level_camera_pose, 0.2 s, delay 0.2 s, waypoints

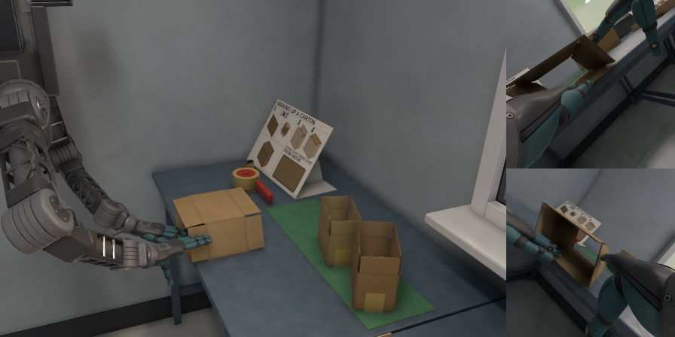R -199 840 1169, 35 88 31, 67 -47 58, 96, tips -1 -12 120, 20 143 98, 4 155 101, -18 148 94. L -282 900 1313, 36 93 1, -93 36 -5, 30, tips 55 -104 75, 27 -144 96, 5 -154 101, -17 -145 97. Base. Camera 1652, 0 41 91, 100 -1 0
R450710542535588531567453558096t500500500i500500500m500500500r500500500 L430725578536593501407536495030t500500500i500500500m500500500r500500500 B500500500

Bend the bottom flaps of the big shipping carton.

R451710533535589530567454558096t501500500i510497503m500502498 L428729578529596501404529495016t500499499i501504505m502518517r500506507 B501500500
